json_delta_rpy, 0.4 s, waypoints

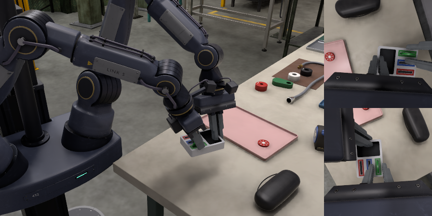R 406 310 112, 10 39 -91, 97 -25 0, 22. L 403 391 97, 33 -9 -94, -26 -97 0, 5. Camera 926 -205 638, -69 52 -50, 61 80 0

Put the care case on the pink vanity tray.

{"right": {"position": {"x": -8.1, "y": -29.5, "z": 40.4}}, "left": {"position": {"x": -1.2, "y": 11.9, "z": -0.8}, "rotation": {"roll": -0.1, "pitch": 0.0, "yaw": 0.0}, "grip": 0.00}}
